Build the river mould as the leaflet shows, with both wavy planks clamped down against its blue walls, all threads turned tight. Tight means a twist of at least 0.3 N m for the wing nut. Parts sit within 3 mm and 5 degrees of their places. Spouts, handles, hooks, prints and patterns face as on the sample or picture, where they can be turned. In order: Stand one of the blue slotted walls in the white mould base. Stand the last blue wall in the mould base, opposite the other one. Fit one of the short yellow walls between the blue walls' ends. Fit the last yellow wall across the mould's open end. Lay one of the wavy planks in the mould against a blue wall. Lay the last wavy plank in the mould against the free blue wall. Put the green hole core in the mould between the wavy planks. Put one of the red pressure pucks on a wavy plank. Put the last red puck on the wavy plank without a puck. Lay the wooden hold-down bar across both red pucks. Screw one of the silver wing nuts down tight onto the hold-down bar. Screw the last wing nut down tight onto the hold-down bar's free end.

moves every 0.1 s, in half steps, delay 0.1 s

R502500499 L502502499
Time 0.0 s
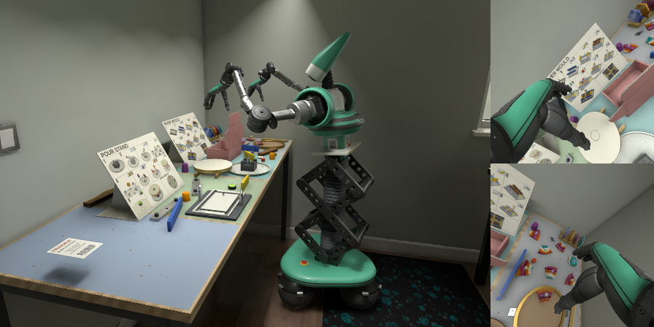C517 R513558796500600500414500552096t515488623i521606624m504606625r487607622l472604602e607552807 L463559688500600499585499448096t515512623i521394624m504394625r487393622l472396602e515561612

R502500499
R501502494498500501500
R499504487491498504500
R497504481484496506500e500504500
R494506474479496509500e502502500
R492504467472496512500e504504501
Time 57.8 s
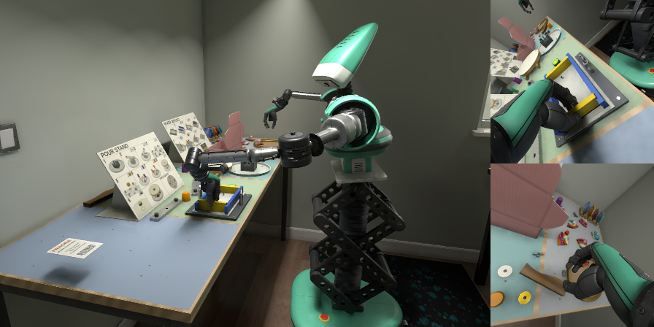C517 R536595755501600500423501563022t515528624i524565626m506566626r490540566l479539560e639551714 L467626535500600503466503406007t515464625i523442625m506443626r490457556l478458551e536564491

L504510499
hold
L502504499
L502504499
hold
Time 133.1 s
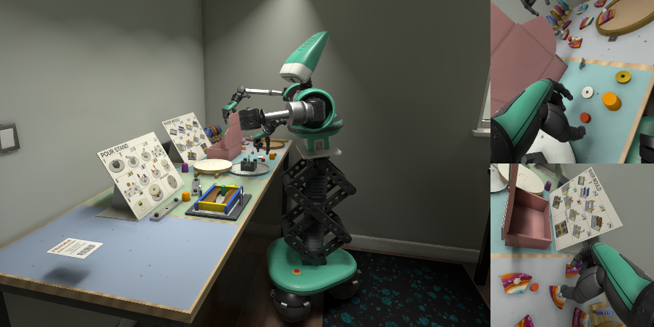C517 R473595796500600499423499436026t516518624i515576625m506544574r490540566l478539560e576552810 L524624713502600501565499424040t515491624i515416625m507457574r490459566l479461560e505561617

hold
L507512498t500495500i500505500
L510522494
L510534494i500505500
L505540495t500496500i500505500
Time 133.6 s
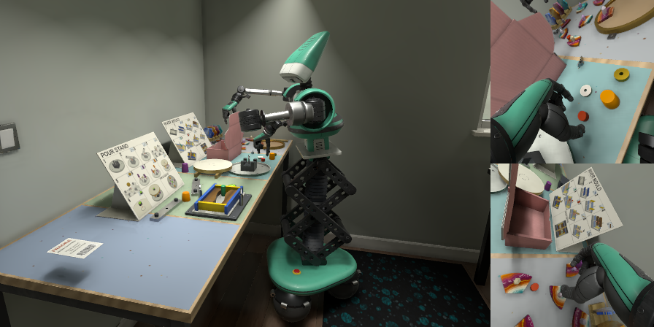C517 R473595796500600499423499436026t516518624i515576625m506544574r490540566l478539560e576552810 L525627713502600501565499424034t515487624i515420625m507457574r490459566l479461560e505563617

L503538497500498502500i500505500
L502530499t500496500i500505500
L504518501t500496500i500505500e500502498
Lt500496500i500505500
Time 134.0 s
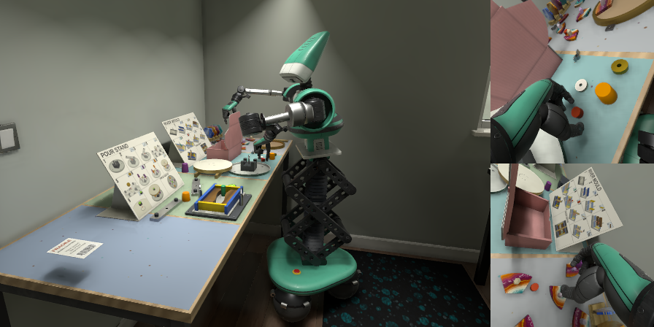C517 R473595796500600499423500436026t516518624i515576625m506544574r490540566l478539560e576552810 L525634712501600500565499424027t515483624i515426625m507457574r490459566l479461560e506567617

Lt500496500i500505500
Lt500496500i500505500
Lt500496500i500505500
Lt500496500i500505500
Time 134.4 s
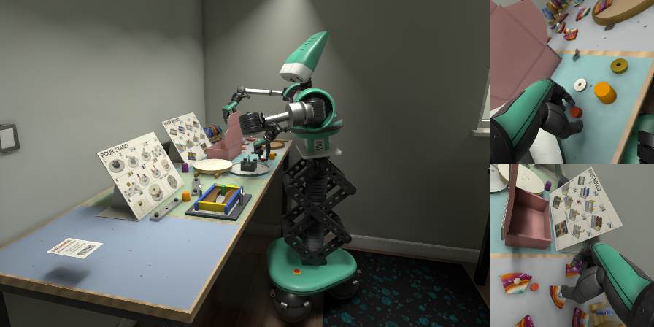C517 R473595796500600499423499436026t516518624i515576625m506544574r490540566l478539560e576552810 L525634712501600501565500424020t515478624i515432626m507457574r490459566l479461560e506567617

Lt500496500i500505500
Lt500496500i500505500
Lt499496500i500506500
Lt500496500i501506500
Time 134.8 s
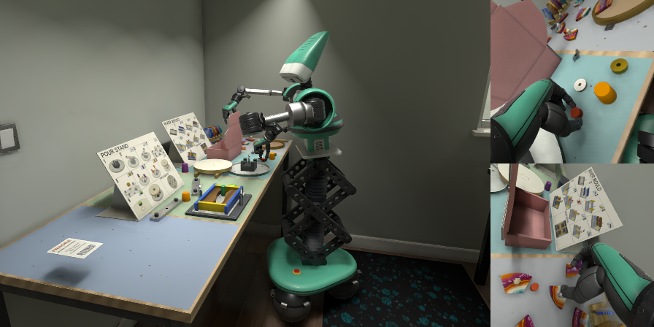C517 R473595796500600499423499436026t516518624i515576625m506544574r490540566l478539560e576552810 L525634712501600501565500424012t515474624i515437626m507457574r490459566l479461560e506567617

Lt500499500i500502499
Lt501494499i501506498m500500499r500500499l500500499
L502498499499500498500t501489497i501509496m500500497r500500497l501500497
L500480500493500488500t501490497i501508497
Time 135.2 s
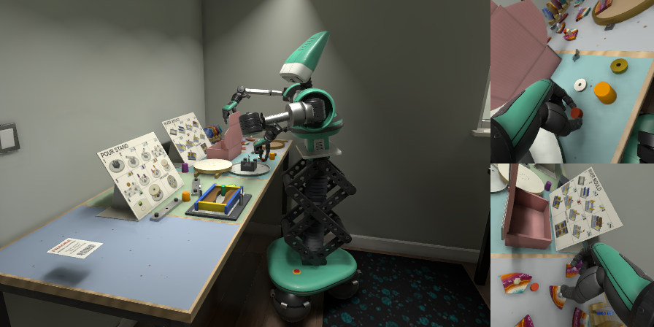C517 R473595796500600499423499436026t516518624i515576625m506544574r490540566l478539560e576552810 L525634712501600500565499424011t515473625i515439625m507456573r490459565l478461559e506567617

L496454501485500478500t500491498i501508498m500500497r500500497l501499497
L493422494478498466500t500493498m500500497r500500497l501500497
L488400481475494459500t500494499i501507499m500500497l500500498
L477404449474482465500t501494499i501507498m500500497r500500497l500500498e502442466
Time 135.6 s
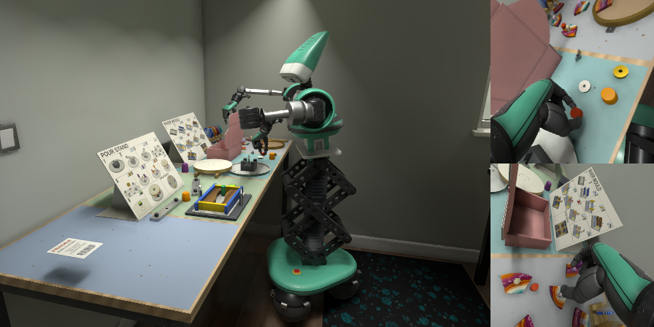C517 R473595796500600499423499436026t516518624i515576625m506544574r490540566l478539560e576552810 L524622711519597489564479426010t515473624i515439626m507456569r490459561l479461555e505560617

L467424416473468477500m500500497r500499498e509450445
L459454389477460492500i501506498l500499499e520464420
L454480376481458502500e530478404
L453496371482458508500e537488400
